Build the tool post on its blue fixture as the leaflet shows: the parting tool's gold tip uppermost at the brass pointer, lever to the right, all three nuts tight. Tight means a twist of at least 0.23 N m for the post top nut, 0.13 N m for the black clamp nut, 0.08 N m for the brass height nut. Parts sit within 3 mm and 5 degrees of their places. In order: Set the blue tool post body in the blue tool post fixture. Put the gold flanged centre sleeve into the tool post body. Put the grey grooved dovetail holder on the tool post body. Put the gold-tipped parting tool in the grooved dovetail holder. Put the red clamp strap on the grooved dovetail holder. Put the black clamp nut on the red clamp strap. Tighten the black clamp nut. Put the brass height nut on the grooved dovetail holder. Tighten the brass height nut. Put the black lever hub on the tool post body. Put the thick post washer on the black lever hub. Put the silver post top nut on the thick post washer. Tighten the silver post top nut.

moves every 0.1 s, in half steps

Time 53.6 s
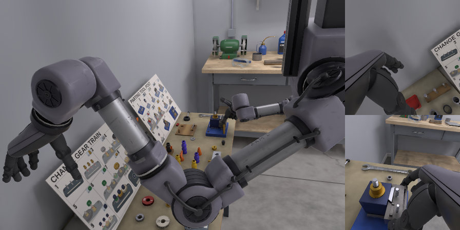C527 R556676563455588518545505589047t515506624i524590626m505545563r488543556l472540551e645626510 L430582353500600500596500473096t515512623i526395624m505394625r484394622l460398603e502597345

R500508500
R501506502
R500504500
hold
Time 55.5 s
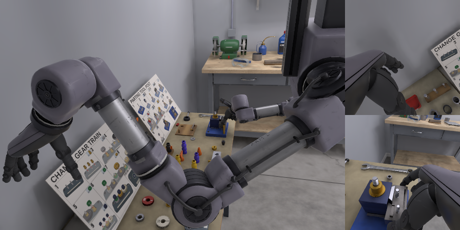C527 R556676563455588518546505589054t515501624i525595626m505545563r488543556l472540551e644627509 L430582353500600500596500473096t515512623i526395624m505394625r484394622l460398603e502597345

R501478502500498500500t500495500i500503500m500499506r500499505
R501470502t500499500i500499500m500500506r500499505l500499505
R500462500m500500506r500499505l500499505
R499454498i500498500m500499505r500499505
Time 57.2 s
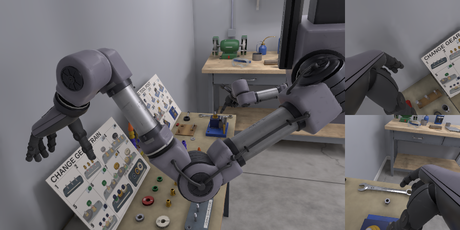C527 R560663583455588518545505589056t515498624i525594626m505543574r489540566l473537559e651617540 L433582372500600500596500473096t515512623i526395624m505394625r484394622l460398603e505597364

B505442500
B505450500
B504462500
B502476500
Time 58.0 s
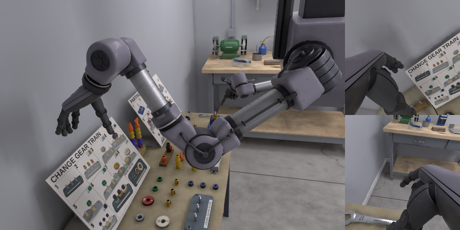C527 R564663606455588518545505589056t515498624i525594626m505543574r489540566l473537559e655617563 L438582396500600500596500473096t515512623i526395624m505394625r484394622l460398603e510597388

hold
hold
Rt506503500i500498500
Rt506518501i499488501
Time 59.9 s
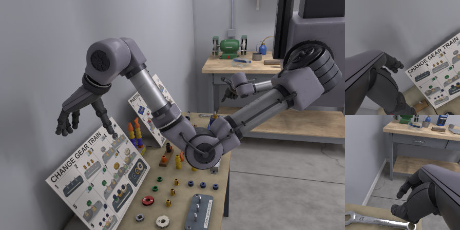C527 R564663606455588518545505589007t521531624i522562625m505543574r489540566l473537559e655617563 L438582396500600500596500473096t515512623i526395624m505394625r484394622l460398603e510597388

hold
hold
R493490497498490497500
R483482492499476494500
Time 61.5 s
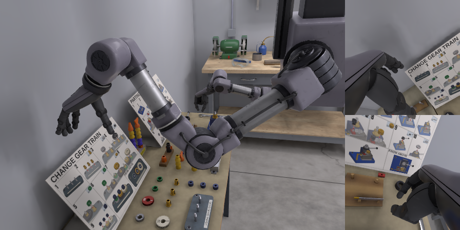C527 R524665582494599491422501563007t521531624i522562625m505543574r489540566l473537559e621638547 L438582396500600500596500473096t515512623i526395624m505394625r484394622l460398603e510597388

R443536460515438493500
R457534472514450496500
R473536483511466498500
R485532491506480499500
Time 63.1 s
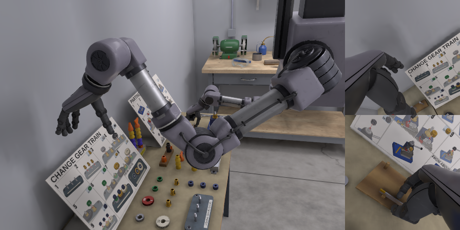C527 R514685576500600500404500527007t521531624i522562625m505543574r489540566l473537559e611642537 L438582396500600500596500473096t515512623i526395624m505394625r484394622l460398603e510597388

hold
hold
Rt499504501i500497500
Ri499494498
Rt499505500
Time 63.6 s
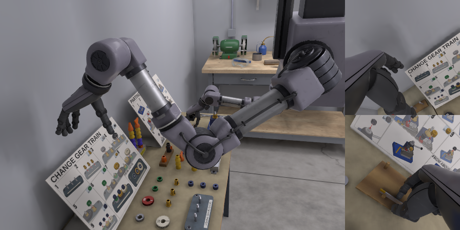C527 R514685576500600500404500527003t520534625i522559625m505543574r489540566l473537559e610642537 L438582396500600500596500473096t515512623i526395624m505394625r484394622l460398603e510597388

Rt501508498i500494498
Rt501508499i500494498
Ri500494498
Ri499494498
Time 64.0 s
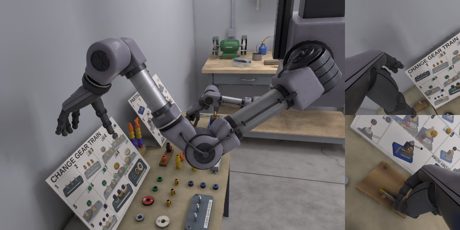C527 R514685576500600500404500527000t521540625i521554623m505543574r489540566l473537559e610642537 L438582396500600500596500473096t515512623i526395624m505394625r484394622l460398603e510597388

Rt501505498
Rt500504498
hold
Rt500505498
Rt501507497
R502498499t501509497
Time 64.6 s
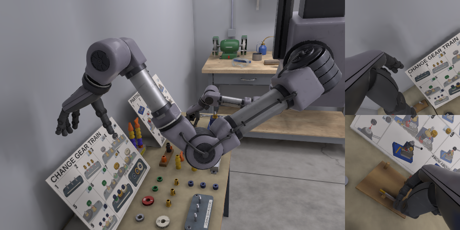C527 R514685576500600500404500527000t521541624i521554623m505543574r489540566l473537559e610642537 L438582396500600500596500473096t515512623i526395624m505394625r484394622l460398603e510597388

R502488499
R502476499
R506460499
R514446496
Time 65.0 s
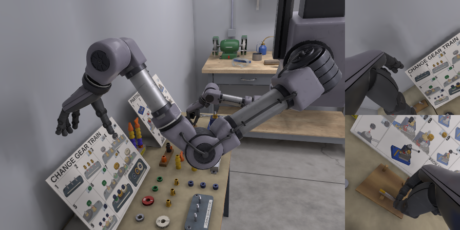C527 R514680575500600500404500527000t521541624i521554623m505543574r489540566l473537559e611642538 L438582396500600500596500473096t515512623i526395624m505394625r484394622l460398603e510597388

R531438493498500501500
R547434488
R561436484496500500500
R570438481
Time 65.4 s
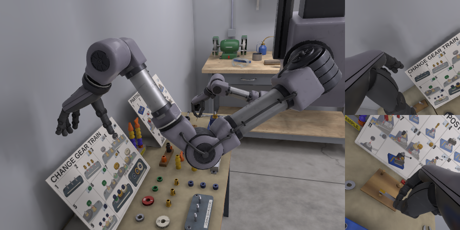C527 R521669574499600500404499527000t521541624i521554623m505543574r489540566l473537559e621640543 L438582396500600500596500473096t515512623i526395624m505394625r484394622l460398603e510597388

R581444479496500500500
R587454477496500500500
R589466476496500500500
R592476474496500500500
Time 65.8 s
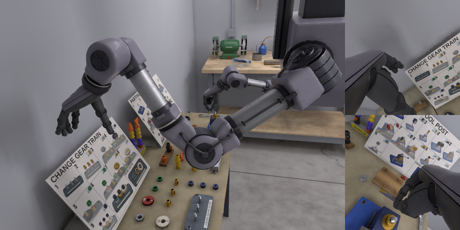C527 R540657568499600497404499528000t521541624i521554623m505543574r489540566l473537559e644627557 L438582396500600500596500473096t515512623i526395624m505394625r484394622l460398603e510597388

R589502474494498501500
R580526474493498500500
R556548480
R526560489496500500500
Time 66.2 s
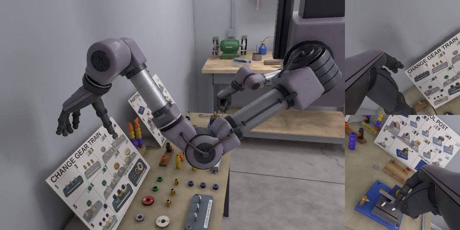C527 R556661564499600494404500527000t521541624i521554623m505543574r489540566l473537559e662606569 L438582396500600500596500473096t515512623i526395624m505394625r484394622l460398603e510597388

R507556493
R503540501
R499522503
hold
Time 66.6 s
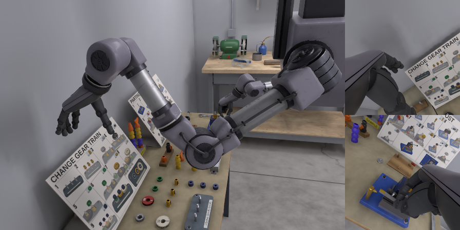C527 R557670563498600493404500527000t521541624i521554623m505543574r489540566l473537559e663615557 L438582396500600500596500473096t515512623i526395624m505394625r484394622l460398603e510597388

hold
hold
hold
R500500500502500499500
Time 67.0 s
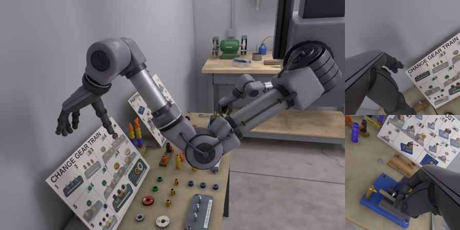C527 R557670563498600493404500527000t521541624i521554623m505543574r489540566l473537559e663616557 L438582396500600500596500473096t515512623i526395624m505394625r484394622l460398603e510597388

R500500500505500492500
R498502497507500489500
R498506497505500490500
R499508498
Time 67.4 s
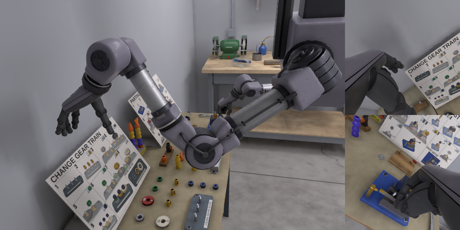C527 R557671563505600497404505527000t521541624i521554623m505543574r489540566l473537559e660622551 L438582396500600500596500473096t515512623i526395624m505394625r484394622l460398603e510597388

R501508502
R501510502
R500510500
R500510500
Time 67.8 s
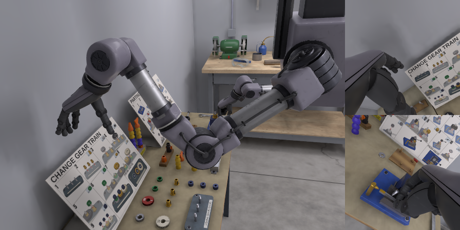C527 R557673563505600497404505527000t521541624i521554623m505543574r489540566l473537559e660624549 L438582396500600500596500473096t515512623i526395624m505394625r484394622l460398603e510597388

R500510500
R502500499t501502499
R502498499t501504499i500497499
Rt501506498
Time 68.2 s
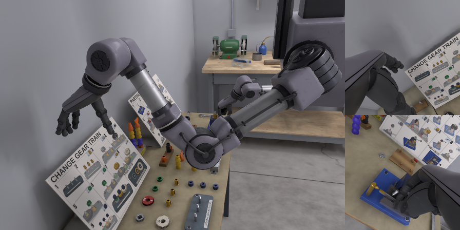C527 R557673563505600497404505527000t521540624i521554623m505543574r489540566l473537559e660624549 L438582396500600500596500473096t515512623i526395624m505394625r484394622l460398603e510597388

Rt501508498
Rt501509497
Rt501510497
Rt500497499i500503500
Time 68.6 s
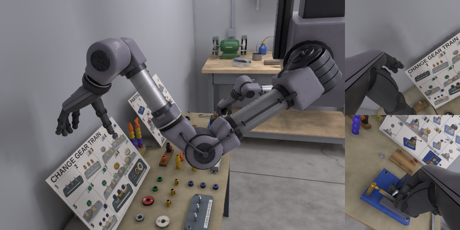C527 R557673563505600497404505527000t521542624i521555623m505543574r489540566l473537559e660624549 L438582396500600500596500473096t515512623i526395624m505394625r484394622l460398603e510597388

Rt501498499
Ri500503500
Rt501495500
R499500498t499492501i500503500
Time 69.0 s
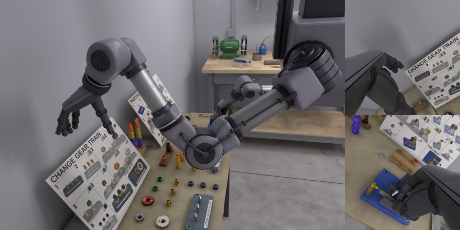C527 R557673563505600497404505527000t522537623i521556623m505543574r489540566l473537559e660624549 L438582396500600500596500473096t515512623i526395624m505394625r484394622l460398603e510597388

hold
Rt499497501
R500500500i500503500
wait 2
Ri501504501
Ri501505501
Ri501506502
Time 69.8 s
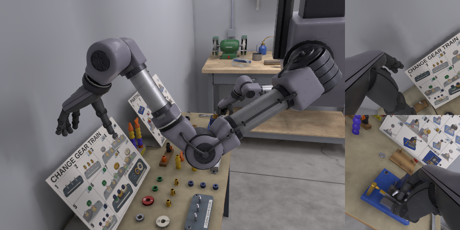C527 R557672563505600497404505527003t521533624i522558622m505543574r489540566l473537559e660624548 L438582396500600500596500473096t515512623i526395624m505394625r484394622l460398603e510597388

R498498501
R498492501
R498484501i501506502
R498476501
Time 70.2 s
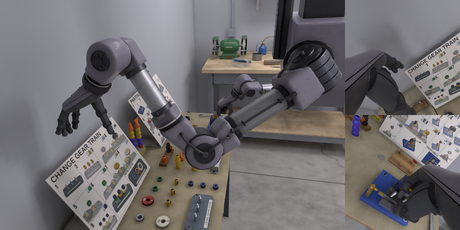C527 R557670563505600497404505527006t521533624i522563624m505543574r489540566l473537559e660623550 L438582396500600500596500473096t515512623i526395624m505394625r484394622l460398603e510597388

R500470500i500501501
R500466500i500497500
R500472500t500499500i500497500
Ri500497500
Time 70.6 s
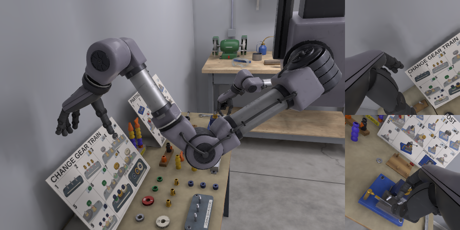C527 R557664563505600497404505527005t521532624i522562624m505543574r489540566l473537559e660618558 L438582396500600500596500473096t515512623i526395624m505394625r484394622l460398603e510597388

Ri500497500
hold
Ri500499500
hold
Ri500501501
hold
R501500502
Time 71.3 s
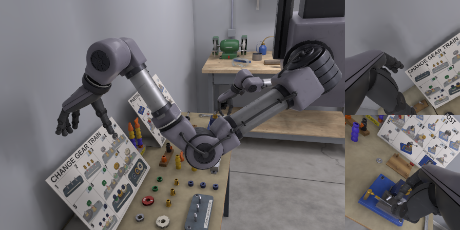C527 R557664563505600497404505527005t521532624i522560625m505543574r489540566l473537559e660617558 L438582396500600500596500473096t515512623i526395624m505394625r484394622l460398603e510597388

Ri500501500
hold
hold
hold
Rt499496501i500505502
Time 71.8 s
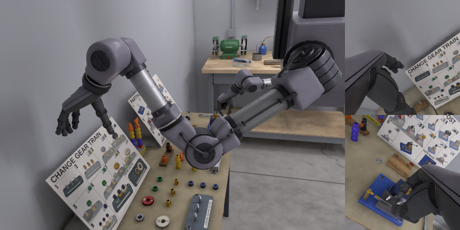C527 R557664563505600497404505527006t521532624i522561625m505543574r489540566l473537559e661616559 L438582396500600500596500473096t515512623i526395624m505394625r484394622l460398603e510597388

Rt498484503i502519504
Rt496469501i503532502
Rt495464498i503535497
Rt496472496i502524496
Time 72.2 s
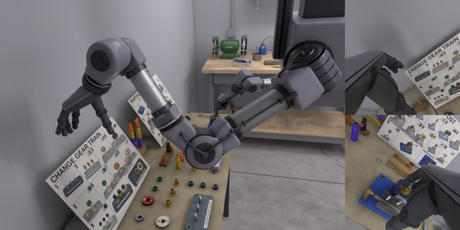C527 R557664563505600497404505527058t516498626i525597627m505543574r489540566l473537559e661616559 L438582396500600500596500473096t515512623i526395624m505394625r484394622l460398603e510597388

hold
Rt499494498
Ri500501500
R498498501t500505501i500499500
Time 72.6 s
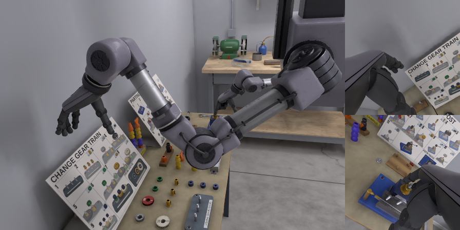C527 R557664563505600497404505527070t515488623i526604625m505543574r489540566l473537559e661616559 L438582396500600500596500473096t515512623i526395624m505394625r484394622l460398603e510597388

R489492505503492501500t500508501i500496501
R475484508505480501500t500511501i499494500
R448484518508466502500t500511500i500493500
R425488527511454503500t500511495i499493499
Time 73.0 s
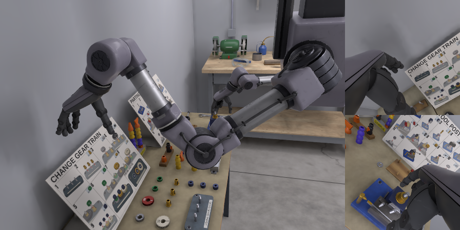C527 R550662566504600502401504510052t515502624i525594626m505543574r489540566l473537559e656617563 L438582396500600500596500473096t515512623i526395624m505394625r484394622l460398603e510597388

R409496532512448504500t500511490i499492497
R406502534512446504500t500510486i499491492
R403508533511446507500t500510489i499491489
R401510534511446507500t500509494i500491487
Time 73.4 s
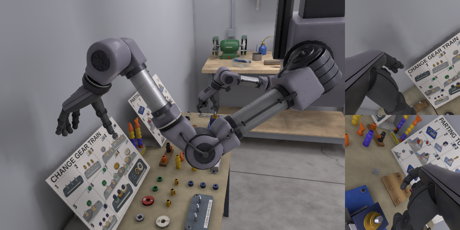C527 R530662573498599511404501472031t515516610i524581616m505543574r489540566l473537559e635627563 L438582396500600500596500473096t515512623i526395624m505394625r484394622l460398603e510597388

R406514534512450509500t500504497i499491491
R405518537511450510500t500503499i500496496
R407522536509450511500i500497499
R407524536509448511500t500502500
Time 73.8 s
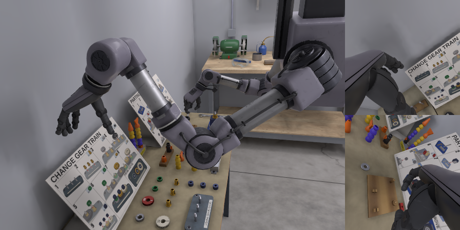C527 R510666581486598514420498439024t516520608i523575610m505543574r489540566l473537559e611631561 L438582396500600500596500473096t515512623i526395624m505394625r484394622l460398603e510597388

R410532534509448511500t500504499i500496499m500500498r500500498l500500498
R413540534507450512500t500501500i500498500m500500501r500500501l500501500
R429544529505456511500t500501500i500498500m500500499r500499500
R446548523504462510500t500498500m500500501r500500501l500500501
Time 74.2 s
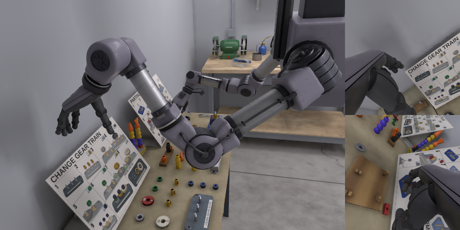C527 R492675587474596511446495416020t515522608i523572610m505543574r489540566l473538559e585626560 L438582396500600500596500473096t515512623i526395624m505394625r484394622l460398603e510597388

R468546513504474507500
R484538508502486503500t500499500
R497524502503494501500i500501500
R499510503
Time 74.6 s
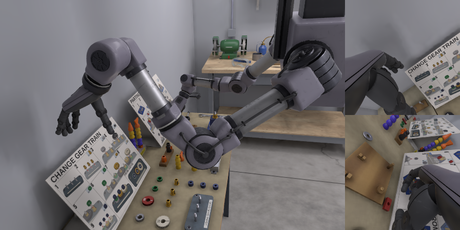C527 R489681588470595509455495411022t515521608i523572610m505543574r489540566l473538559e574620560 L438582396500600500596500473096t515512623i526395624m505394625r484394622l460398603e510597388

hold
hold
R500512500
R500526500
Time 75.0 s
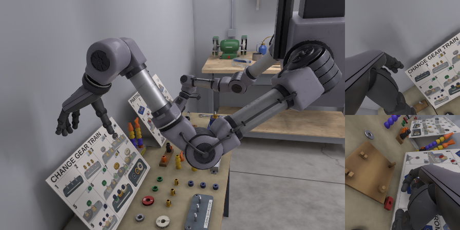C527 R489683588470595510455495411022t515521608i523572610m505543574r489540566l473538559e574620559 L438582396500600500596500473096t515512623i526395624m505394625r484394622l460398603e510597388

R500536500
R500538500
R500532500
R500524500
